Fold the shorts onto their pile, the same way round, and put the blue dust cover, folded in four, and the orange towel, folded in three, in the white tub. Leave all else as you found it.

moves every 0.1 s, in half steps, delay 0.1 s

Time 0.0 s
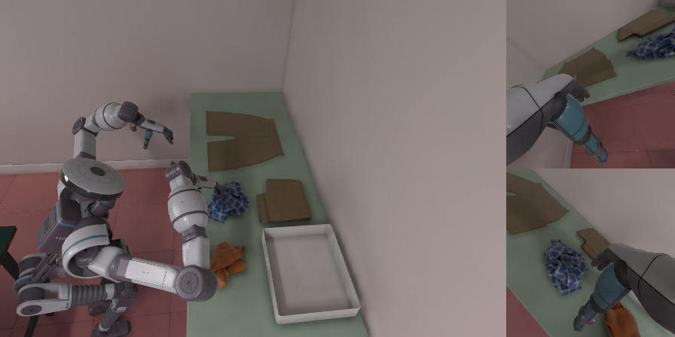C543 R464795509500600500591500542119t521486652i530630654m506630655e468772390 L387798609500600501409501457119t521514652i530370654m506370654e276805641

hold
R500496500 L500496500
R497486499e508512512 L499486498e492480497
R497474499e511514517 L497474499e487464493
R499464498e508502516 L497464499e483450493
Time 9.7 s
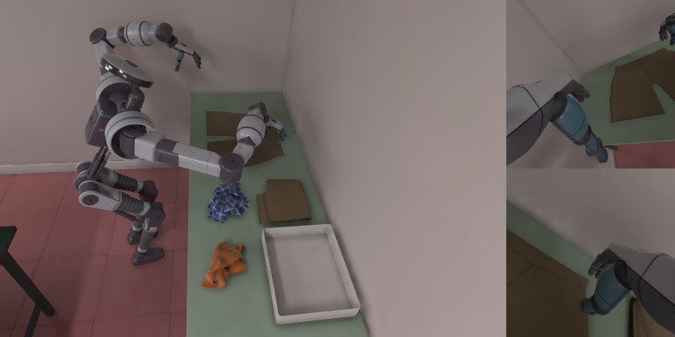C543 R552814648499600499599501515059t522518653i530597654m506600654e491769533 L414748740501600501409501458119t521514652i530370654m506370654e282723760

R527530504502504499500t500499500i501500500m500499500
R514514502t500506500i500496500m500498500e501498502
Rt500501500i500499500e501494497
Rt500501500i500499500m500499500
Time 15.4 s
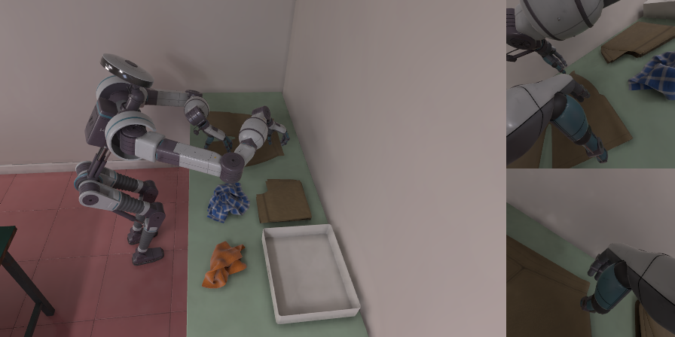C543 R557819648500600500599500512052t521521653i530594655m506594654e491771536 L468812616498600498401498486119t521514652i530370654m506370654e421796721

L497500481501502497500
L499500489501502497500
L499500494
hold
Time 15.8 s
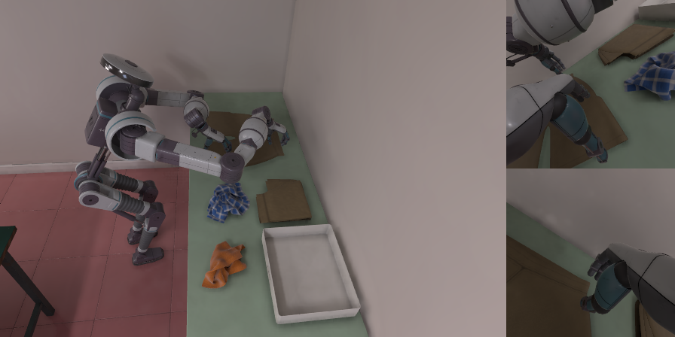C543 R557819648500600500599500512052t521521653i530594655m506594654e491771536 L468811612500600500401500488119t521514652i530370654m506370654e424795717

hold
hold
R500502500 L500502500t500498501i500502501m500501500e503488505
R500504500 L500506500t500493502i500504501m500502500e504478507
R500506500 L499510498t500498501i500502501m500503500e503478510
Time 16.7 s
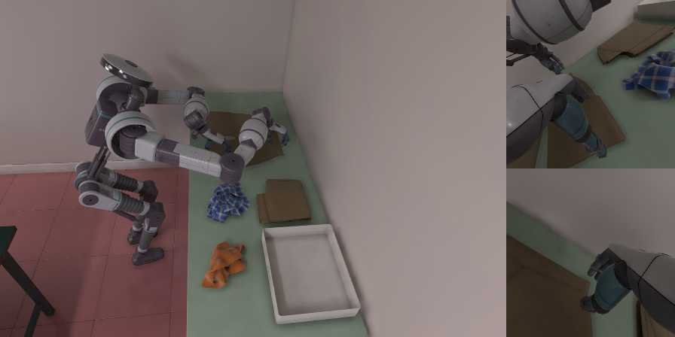C543 R557821648500600500599500512052t521521653i530594655m506594654e491772536 L468815611500600500401500488110t522505654i530376655m506373655e425789719

R500512500 L501518497i500500499e497504499
R502514499 L499518498i500501498m500505500
R502512499 L499518498t500499499i500502498m500505500
R502512499 L501520497t500496499m500505500
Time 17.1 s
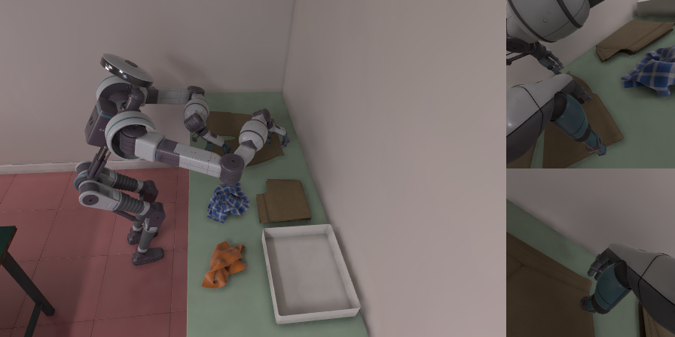C543 R557824648500600500599500512052t521521653i530594655m506594654e491773536 L468818611500600500401500488103t522504654i530382657m506379655e424789720

R502512499 L500520496i500504499m500505500
R502512499 L498518496t500496500i500503500m500505500
R500512500 L499518498t499496500i500503500m500505500
R500512500 L499518498t499496500i500503500m500505500
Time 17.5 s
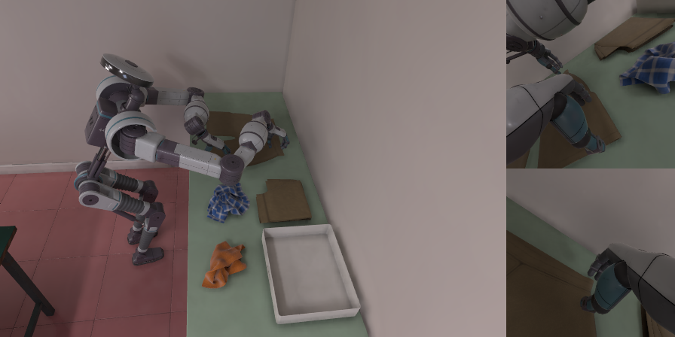C543 R558826648500600500599500512052t521521653i530594655m506594654e491774536 L468823610500600500401500488093t522500653i530387655m506385655e424792720

R502512499 L500520496t500495500i500505500m500505500
R502512499 L500518496i500503500m500505500
R502512499 L501518497t500495500i500504500m500505500e499502498
R503512501499500498500 L499518498t500493500i500503500m500505500
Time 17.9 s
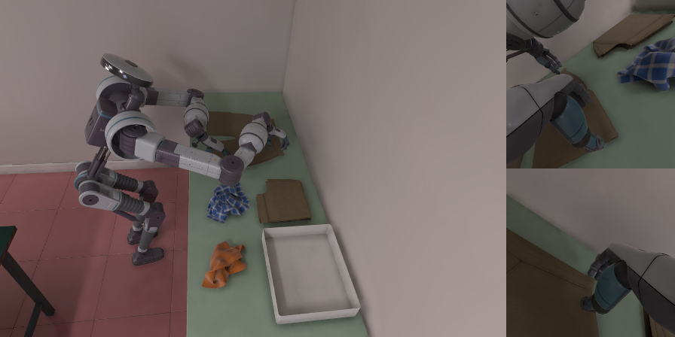C543 R558829648500600500599500512052t521521653i530594655m506594654e491775536 L468827610500600500401500488083t521495653i530391655m506392655e423795719

R503512501 L499520498t500495500i500505500m500505500
R500514500 L499520498t500494500m500505500
R502512499 L501518497i500505500m500505500
R502510499 L501516497t500496500i500504500m500505500
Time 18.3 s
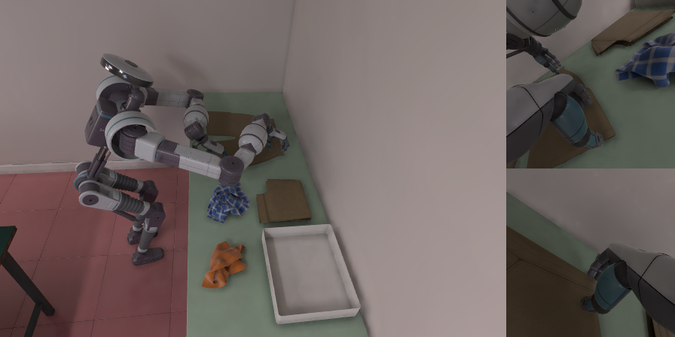C543 R558832648500600499599500512052t521521653i530594655m506594654e490777537 L468831609500600500401500488071t521488653i529396655m506398655e422796719

R502510499 L501516497t500497500i500504500m500505500
R500508500 L499512498t500496500i500505500m500505500
R500506500 L499508498t500496500i500505500
Lt500496500i500504500
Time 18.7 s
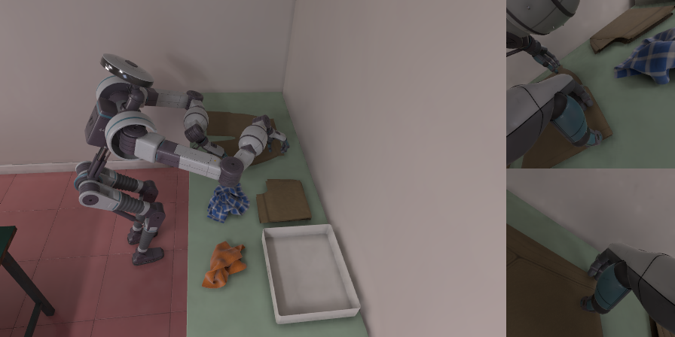C543 R559834648500600499599500512052t521521653i530594655m506594654e490778537 L468834609500600500401500488060t521483653i529402655m506404655e422798719

L500502500t500499500
Lt500493499i500506499m500504499
Lt501487498i500510498m500506498
Lt500490499i500507499m500505499
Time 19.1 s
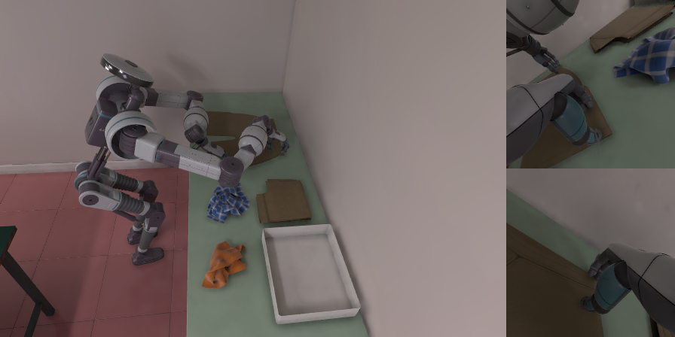C543 R559834648500600499599500512052t521521653i530594655m506594654e490778537 L468835609500600500401500488052t521479653i529407655m506407654e421798719

R500502500 L500502500t500496500m500503500
R500506500 L500504500t500501501m500502501
R500508500 L500506500m500502501
R500506500 L500506500t500502500m500502500
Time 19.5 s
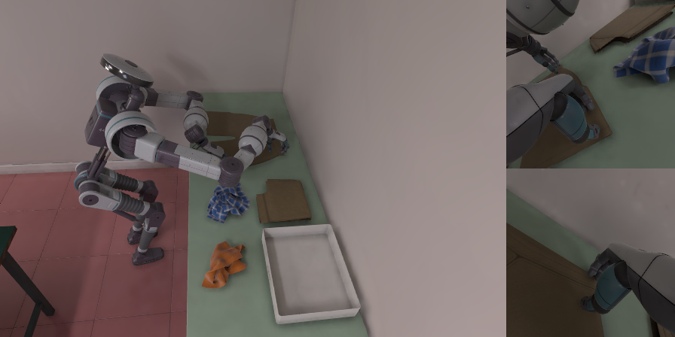C543 R559835648500600499599500512052t521521653i530594655m506594654e490778537 L468835609500600500401500488037t522470653i529414654m506412654e421799719

R500506500 L500506500i500501501m500502500
R500506500 L500506500
R500508500 L500506500
R500508500 L499508498501498502500
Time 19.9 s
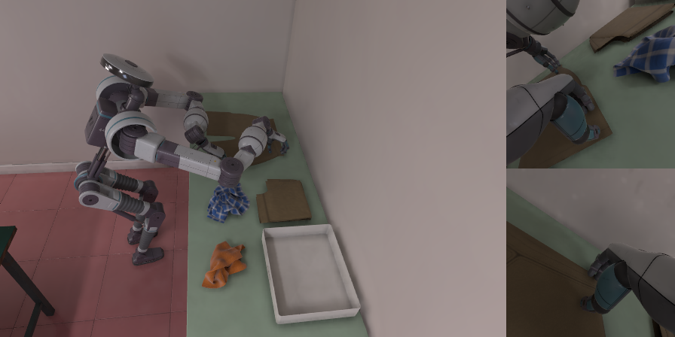C543 R559836648500600499599500512052t521521653i530594655m506594654e490779537 L468836609500600500401500488037t522472653i529415654m506414654e421799719

R500508500
R501506502 L498506501501500502500
L498506501i501499500
hold
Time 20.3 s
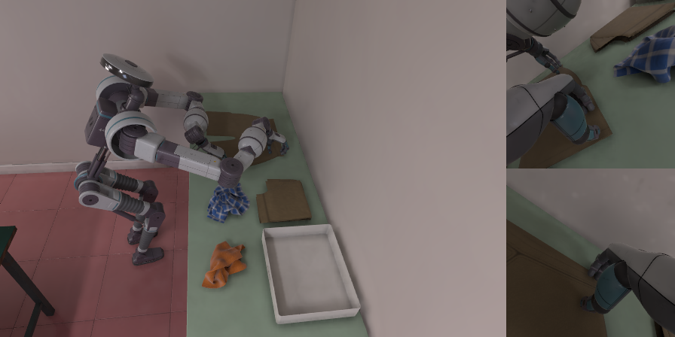C543 R559837648501600499599500512052t521521653i530594654m506594654e490780537 L468836609501600500401501487037t522472653i529415654m506414654e421799718

hold
R502504499m499501500
R502506499 Lt500501500
R500506500 Li500499500m499500500
R500506500i500501500 Li500498500m499499500
Lt500500501m500498501
R500508500t500502499i500498500m500499500 L500508500i500499501m500499501
Rt500504499 Lt500499500m500500501
R497508499t501510499i500494500m500497500 L503506501t500494499i500504500m500503500
Rt501517497i500489498m501495499 Lt500487498i500508499m500505499
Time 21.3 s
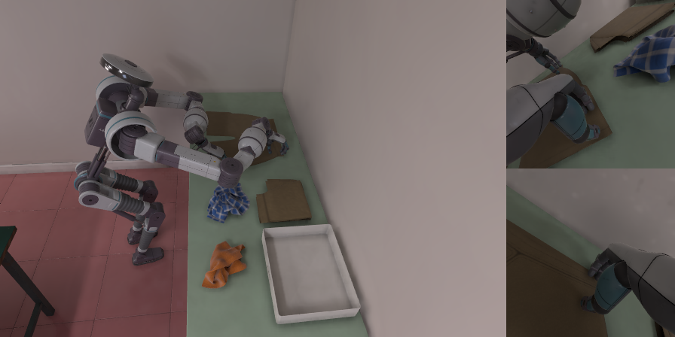C543 R558837648501600500599499512050t521523653i529594654m505594654e490780537 L468836609501600500401501487037t522471653i530414654m506414654e421799718

R497508499501500502500t502523495i500484497m501492498 L504508500t501483496i500511497m500507498
R495508498t501520495i500486497m500492498 Lt501485496i500511497m500507498
Rt501515496i500490498m500493499 L502506499t501492498i500508498m500505499
R496506497t500507499i500493499m500495500 Lt500497500
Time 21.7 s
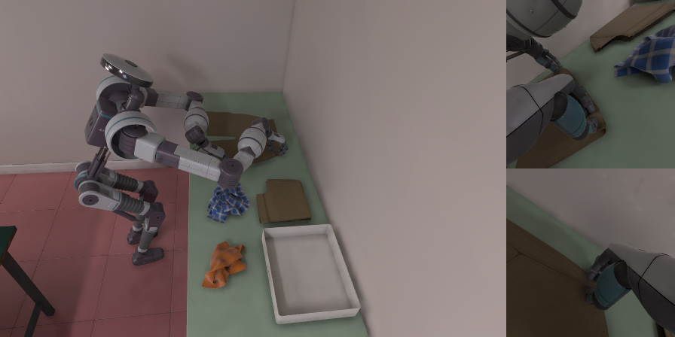C543 R558838648501600500599499512018t523544649i529580652m506586652e489780536 L469836609500600500401500487013t522455650i529423652m506421653e421799718

R497506499m500496501 L503504501t500497500i500504500m500503500
R497506499t500501501i500497500m500497501
R497506499m500497501 L504506500t500497500i500503500m500503500
R496508497t500500501i500498501 Lm500503500
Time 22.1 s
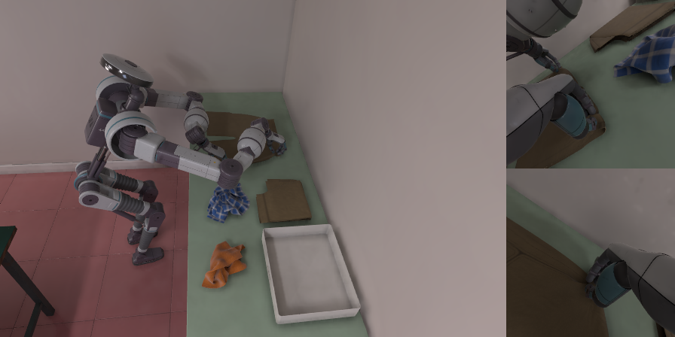C543 R557838648501600500599499512008t523549649i529575652m506580652e489781536 L469836609500600500401500487007t522454650i529428652m506424653e421799718

R496508497m500497500 L505506502t500496500i500503500m500503500
R495508498i500498500 Lm500503500
R495510498t500503500i500496499m500497500 L503506501t500496499i500503500m500503500
Rm500497500 L503508501m500503500
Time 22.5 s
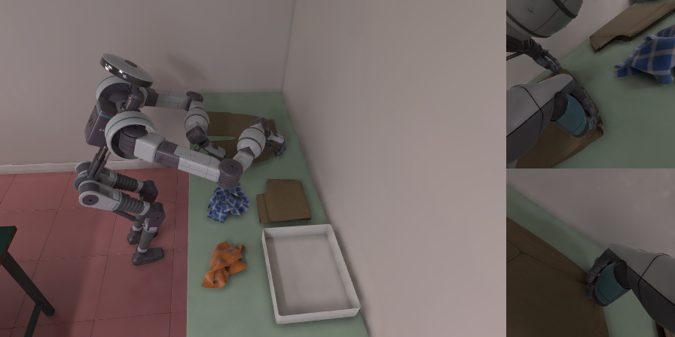C543 R556838648501600500599499512006t523549650i529574653m506578653e489781535 L470837609500600500401500487002t522451650i529431652m506427653e421799718

R495508498t500507498i500494498m500496499 L504508500t500495499i500503500m500503500
Rt500510497i500492498m500495499 L504506500
R497508499t501510496i500492498m500495499 Lt501491497i500504498m500503499
R497508499t501510496i500491497m500495499 L504508500t501490497i500505498m500504499
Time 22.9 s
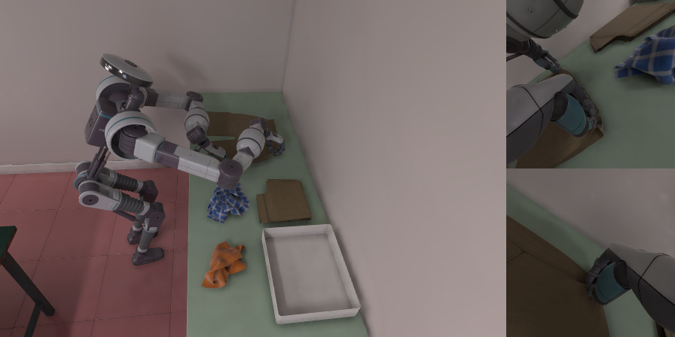C543 R555838648501600500599499512000t523553649i529571652m506574652e489781535 L471836609500600500401500487000t522452651i529432653m506430653e421799718

R495510498t501510496i500490497m500496499 L505508502t501488496i500507498m500504499
R495508498 Lt501486495i500509497m500504499
Rt501510497i500489497m500498500 L505506502t501484494i500510496m500504499
R497510499m500497500 Lt502483494i500511496
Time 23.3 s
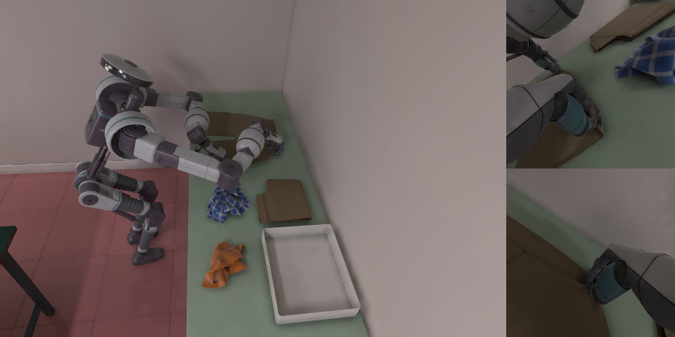C543 R554838648501600500599499512000t523555649i530570653m506570651e489781535 L471836609500600500401500487000t522451651i530433653m506433652e421799718

R495510498t501510496i499489496
Rt501511496i499488496m500496499 L503508501t502482493i499511496m501503499
Li499512496
Rm500496499 L503506501
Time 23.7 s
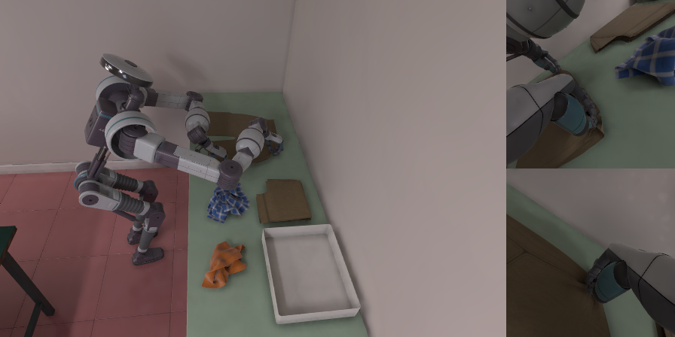C543 R554838648501600500599499512000t523556649i530570653m506569652e489781534 L472836609500600500401500487000t523451651i530433653m506435652e421799718

Rt501512495i500487495
R500510500m501495498 Lt502481493m500503499
Li499512495
Ri499487495
Lt502481493
hold
R499510498
R499508498 L501506502
R500504500 L500498504i500513495
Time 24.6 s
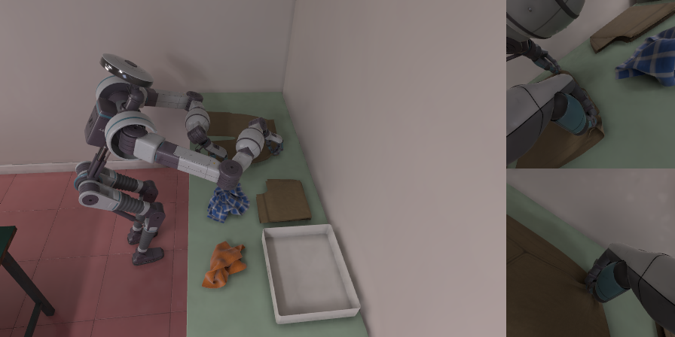C543 R554838648501600500599499512000t522556649i530569653m506569653e489781534 L472836609500600500401500487000t522450651i530433653m506436652e421799718

R500496504 L500486509
R498486510 L501470515t502481493
R497476513t502513495 L498458519m500504499
R498470514498500501500 L498450523m500504498e499470521
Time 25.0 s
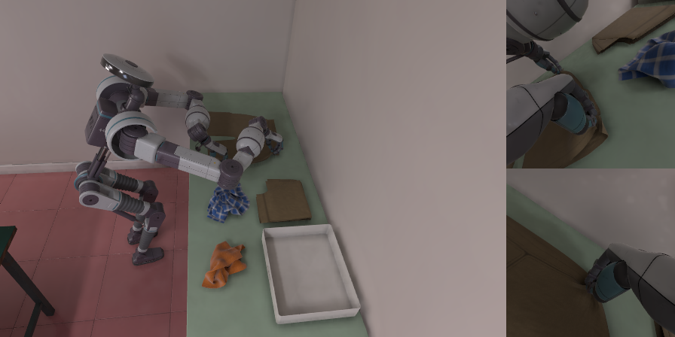C543 R553836649500600500599500512000t522556649i530568653m506569653e489781535 L472832611500600500401500487000t523449651i531433654m506436652e421798720

R498468514m500495498 L496448529i498514494m500505498e498466523
R498468519 L497448530t501481492e495468525
R496470520 L496450531e493472526
R497468521 L497448535e489470528
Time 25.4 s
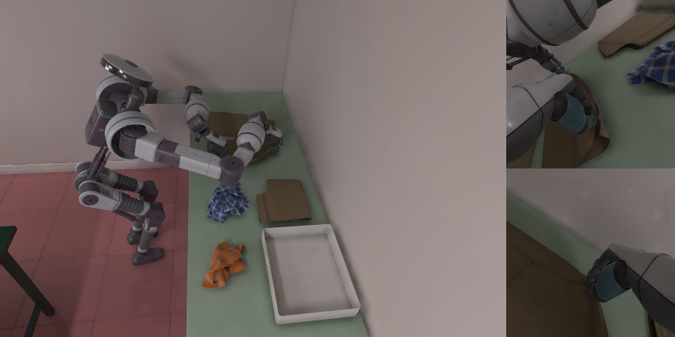C543 R553829652500600499599500512000t522556650i530568653m506568653e490778538 L471821617500600500401500487000t522449652i529432654m506436653e420791724

R497470521 L496452538e487472531
R496470524 L495454538e485472532
R496474524 L494456541
R497472526 L495456543
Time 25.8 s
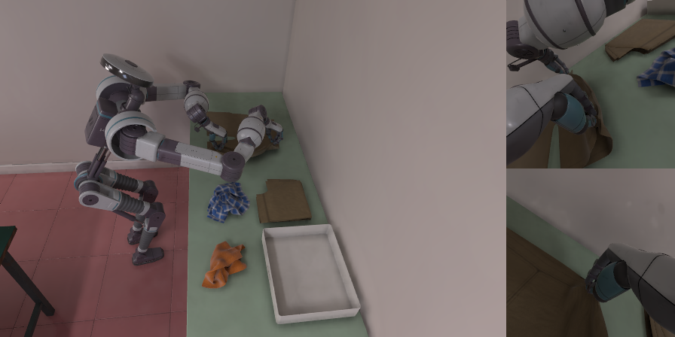C543 R552823657500600499599500512000t522556650i530568653m506568653e492775543 L470810626500600500401500487000t522449652i529432654m506436653e418785731

R497474526 L496458545
R496478529 L496462545
R496478529e505484527 L494464546
R496478529 L494464550
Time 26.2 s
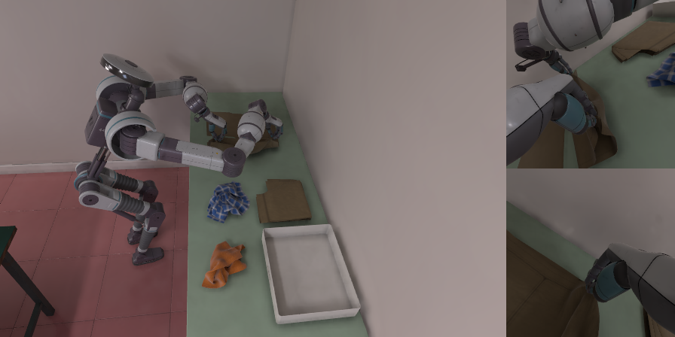C543 R552817663500600499599500512000t522556650i530568653m506568653e493773549 L469801635500600500401500487000t522449652i529432654m506436653e412780738

R496478531 L494466550e464474540
R494482532 L495470552
R496482531 L495472552
R496484533 L494472555
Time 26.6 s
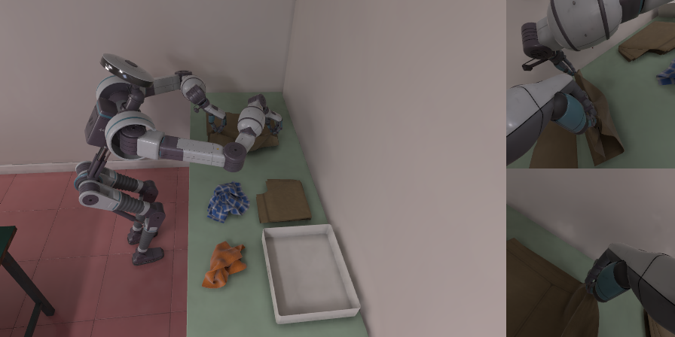C543 R551813670500600499599500512000t522556650i530568653m506568653e493770555 L467794646500600500401500487000t522449652i529432654m506436653e405775746

R496484533 L492474555
R495486534 L492478555
R495486534e501486533 L493480557
R496490536 L493484557
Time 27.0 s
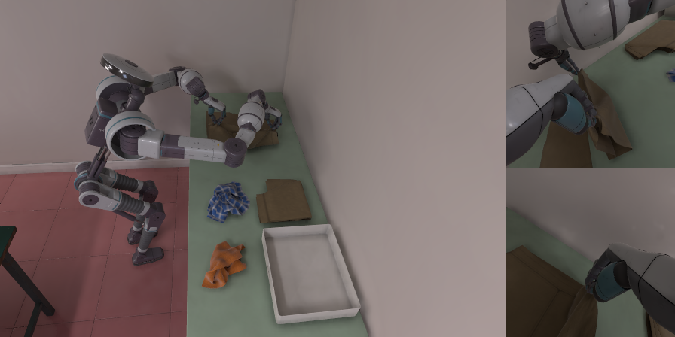C543 R550809677500600499599500512000t522556650i530568653m506568653e494769562 L466789658500600500401500487000t522449652i529432654m506436653e395773754

R496490536 L494486559e444486535
R496492536 L494490559
R496492536 L492490560
R494496537 L492494560
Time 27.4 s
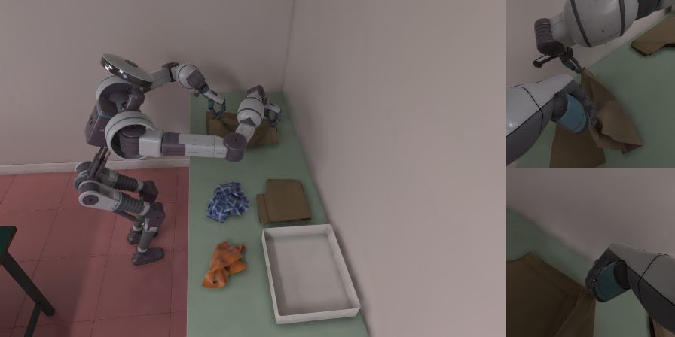C543 R549807685500600499599500512000t522556650i530568653m506568653e493767569 L464786671500600500401500487000t522449652i529432654m506436653e383771761

R496498536 L492496560
R496500536 L492500560
R495500534 L493502557
R494502532e495492530 L493504553e443494520
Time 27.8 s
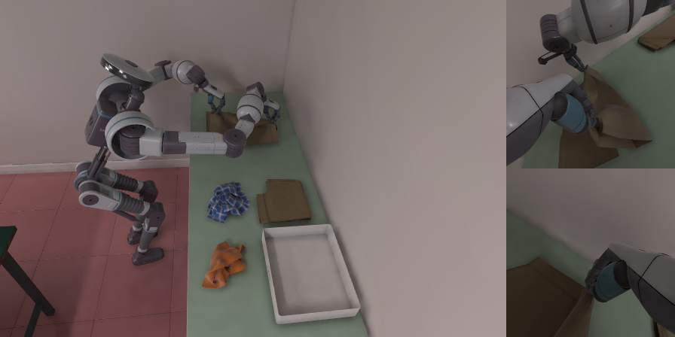C543 R548807693500600499599500512000t522556650i530568653m506568653e492767577 L462786684500600500401500487000t522449652i529432654m506436653e371770766

R496502529 L495504547
R497500521 L496504538
R498504514 L497506526
R499502507 L499502512
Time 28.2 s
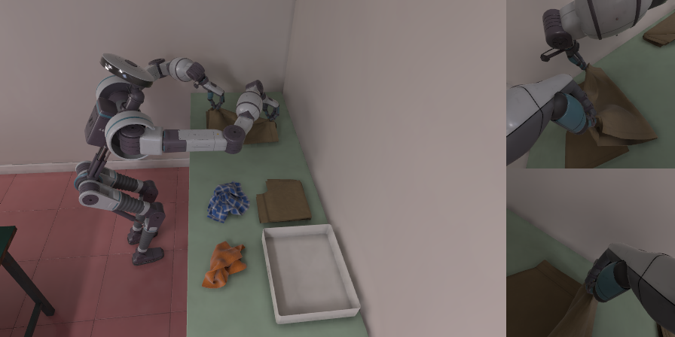C543 R547807698500600499599500512000t522556650i530568653m506568653e491766583 L461787694499600500401499487000t522449652i529432654m506436653e360770770

L499500503
hold
R500500500
hold
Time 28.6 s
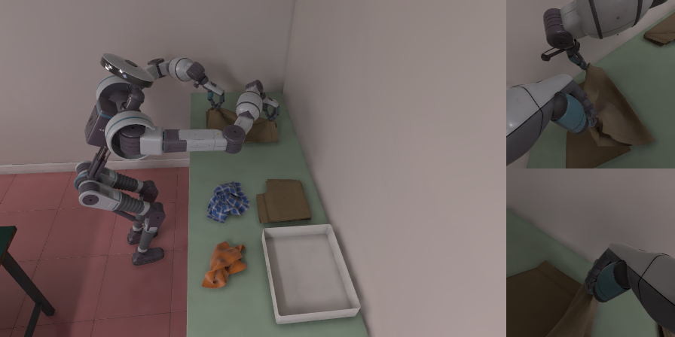C543 R547808699500600499599500512000t522556650i530568653m506568653e491766584 L461787695499600500401499487000t522449652i529432654m506436653e358770770

hold
hold
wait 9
R499500507 L498500510497500499500
R498500514498498501500 L497502521493500499500
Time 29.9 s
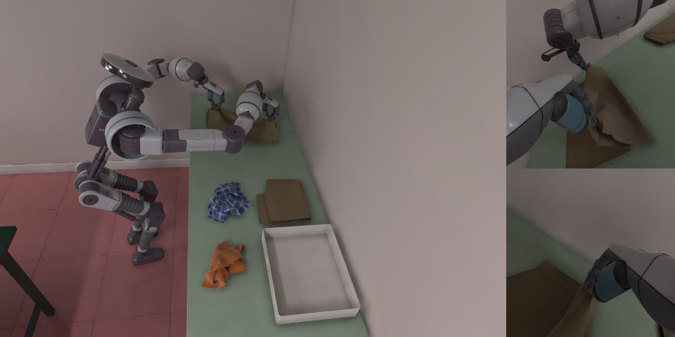C543 R547808699500600499599500512000t522556650i530568653m506568653e491766584 L461787695499600500401500487000t522449652i529432654m506436653e359770770

R497500521496498500500 L495506534488500499500
R495500525495500498500 L494508541486500498500
R495504530495500498500 L494510550485500496500
R496506531495500498500 L491514554482500496500
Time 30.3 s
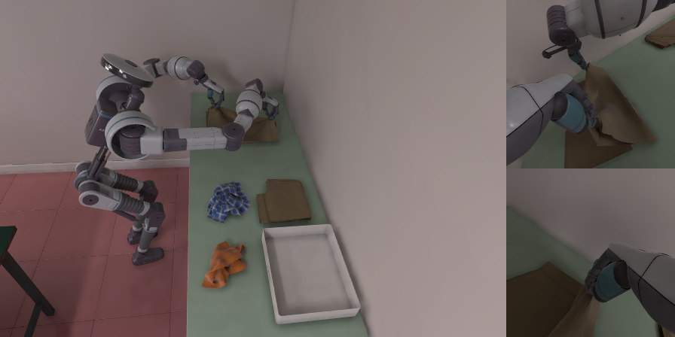C543 R547808703500600497599501513000t522556650i530568653m506568653e490765590 L460788701500600493401499488000t522449652i529432654m506436653e349771772

R497508530493500499500 L490516552482498496500
R497508530493500499500 L492516551480498496500
R497508530495500498500 L493520548480500496500
R498510528495500498500 L492522547480500496500
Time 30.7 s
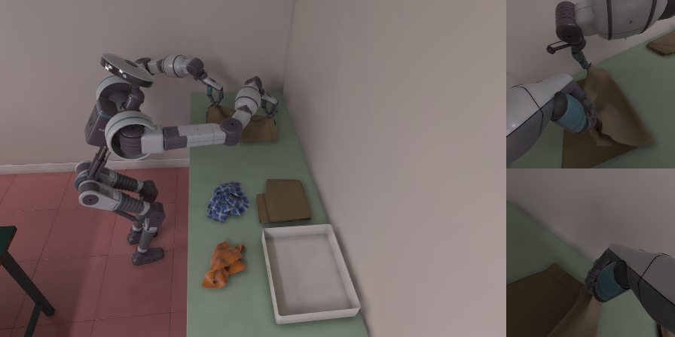C543 R546809709500600492599501513000t522556650i530568653m506568653e487764599 L459791711503598480401500487000t522449652i529433654m506436653e334771773

R500514527493500499500 L491524545481500498500e440492501
R500514527493500499500e483492542 L491526545481500498500e448488499
R499514525495500498500e484492535 L491528545481498498500
R498514523496500497500 L492528542480498496500
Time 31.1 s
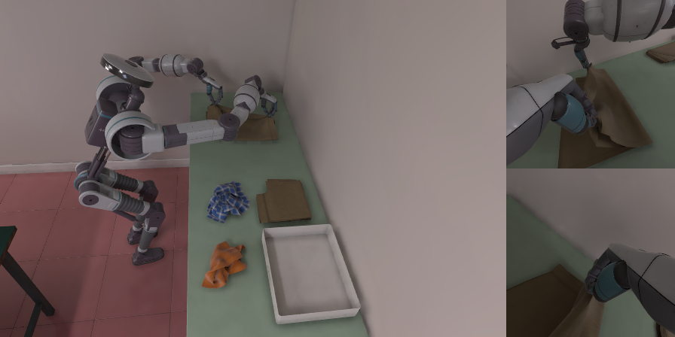C543 R546812715501599487599501513000t522556650i530568653m506568653e483763608 L457796720504594466401500488000t522449652i529433654m506436653e322770773

R498518523495500498500 L493530539480500496500
R500520522495500498500 L493532539481500498500
R499520525495500498500 L492534542481498498500
R500520522 L492534542480498496500
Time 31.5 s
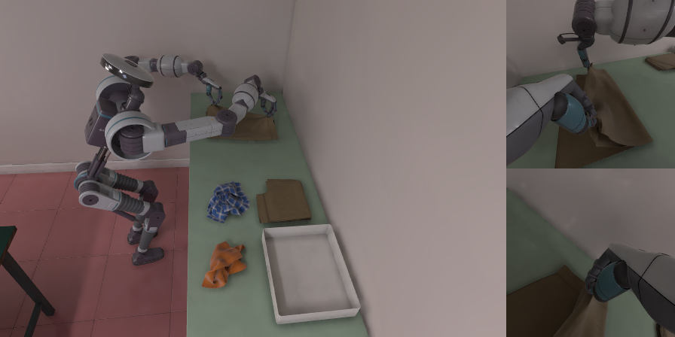C543 R546816720502599484599501513000t522556650i530568653m506568653e479763616 L456803729506588453401500488000t522449652i529433654m506436653e314769772

R500518522497500499500 L492536538483500497500
R499520521497500499500 L493538535486500498500
R499522521 L493542535486498498500
R501524520497500499500 L493544535486498498500
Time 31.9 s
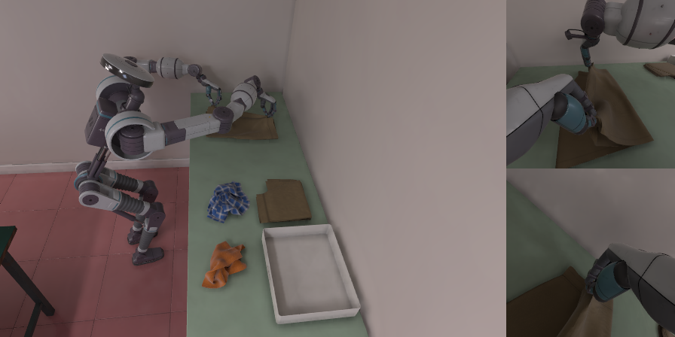C543 R546820725502598481599501513000t522556650i530568653m506568653e474764624 L454810736507581442401500488000t522449652i529433654m506436653e310770771

R501524520 L492546533486500498500
R499526521499500498500 L493546530487500497500
R500528518 L494548528490500498500
R501528515 L493546526494500501500
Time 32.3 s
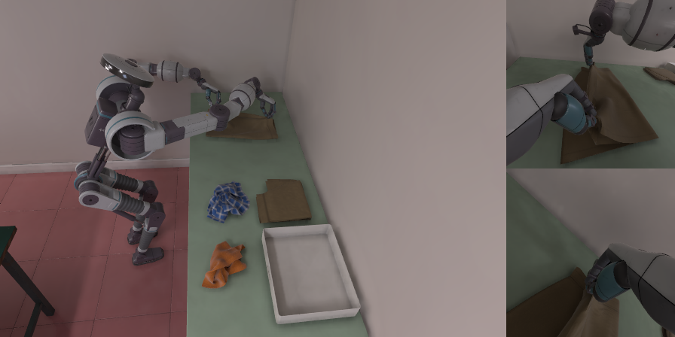C543 R546826729502598480599501512000t522556650i530568653m506568653e469766632 L453820743509574434401500487000t521449652i529433654m506436653e308774770

R502524513 L494544523496500500500
R501522511 L496538518497498499500
R502516508 L496532513497498499500
R501512506 L496522509
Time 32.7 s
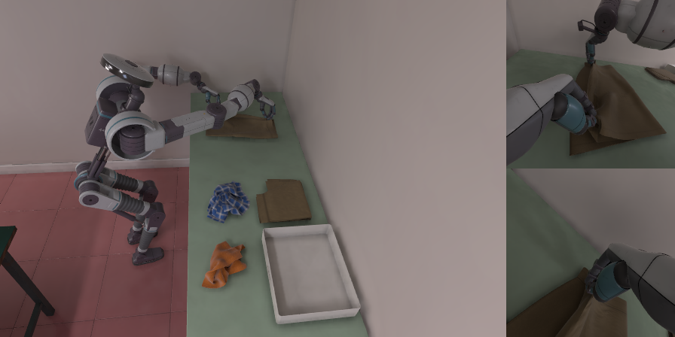C543 R546831732502598480599501512000t522556650i530568653m506568653e464768637 L452829748509572431401500487000t521449652i529433654m506436653e309777770

L498512505498500501500
L499504503
L500500500e504492503
hold
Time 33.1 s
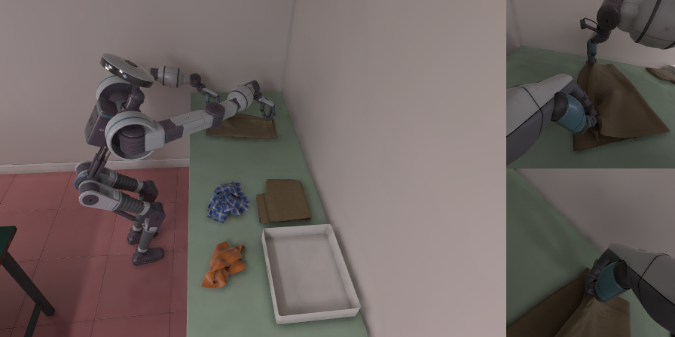C543 R546833733502598480599500512000t522556650i530568653m506568653e462769639 L451832749509570429401500487000t521449652i529433654m506436653e309779769

hold
R500502500
hold
R501500502500498500500 L499500503
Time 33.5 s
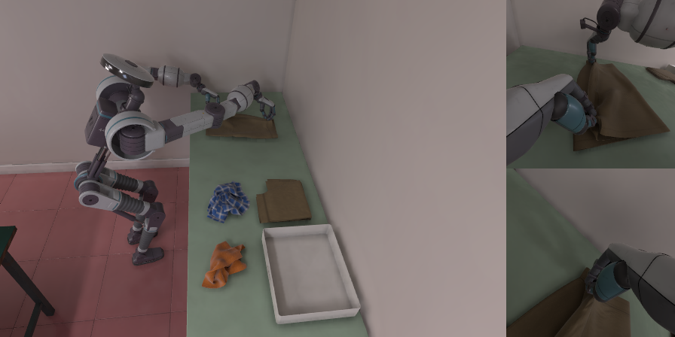C543 R546833733502598480599500512000t522556650i530568653m506568653e462769639 L451832749509570430401500487000t521449652i529433654m506436653e309778770

R500500504502498499500 L499500507
R498502510504498500500 L498500514
R498502514505496502500 L498502519
R499502516505494502500 L497502521
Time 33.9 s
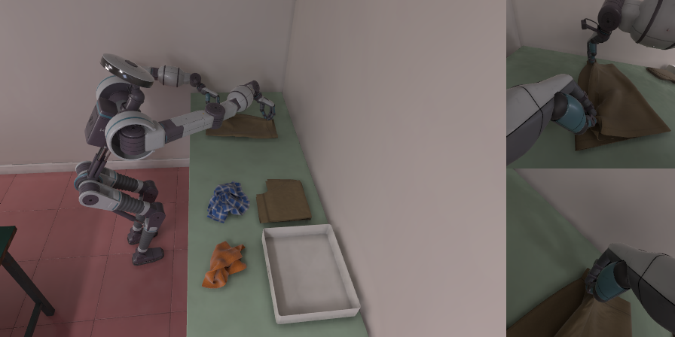C543 R546833734503598481599500514000t522556650i530568653m506568653e462769639 L451832751509570430401500487000t521449652i529433654m506436653e309778770

R497502517506496499500 L496502522
R497502513506496499500 L496500518
R498502510 L498500514
R500502504503498501500 L498500510
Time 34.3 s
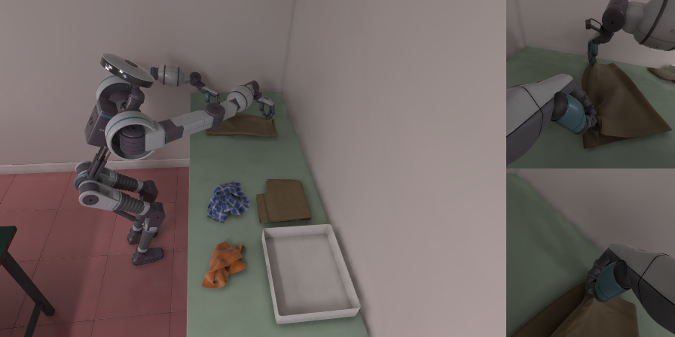C543 R545833737503599485599499517000t522556650i530568653m506568653e462770639 L450833755509570429401500487000t521449652i529433654m506436653e309778770

hold
hold
L500500500
hold
hold
